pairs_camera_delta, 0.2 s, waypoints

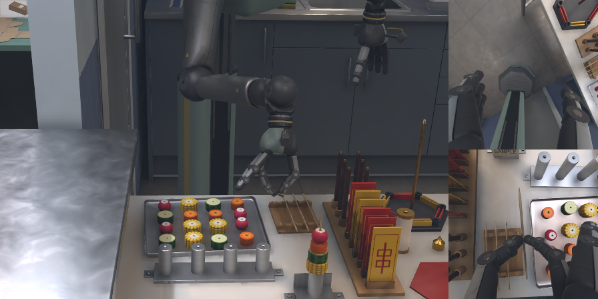R 127 95 1633, -4 100 -2, -99 -4 -14, 0, tips 0 -9 145, 23 96 135, 0 8 147, -23 91 138. L 402 -213 1918, -2 91 41, -57 32 -75, 126, tips 0 76 145, 23 -74 147, 0 -74 147, -23 -74 147. Base. Camera 855, 2 -91 -41

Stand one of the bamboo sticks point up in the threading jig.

R: position x=-8 y=-6 z=-35 rotation rx=-11.6 ry=-0.4 rz=-3.4 thumb thumb_x=+0 thumb_y=+4 thumb_z=-1 index index_x=+0 index_y=+1 index_z=-1 middle middle_x=+0 middle_y=-6 middle_z=-2 ring ring_x=+0 ring_y=+0 ring_z=+0 | L: position x=+0 y=+0 z=+0 rotation rx=-0.1 ry=+0.0 rz=+0.0 | base forward=+0 left=+0 turn_left=+0.0
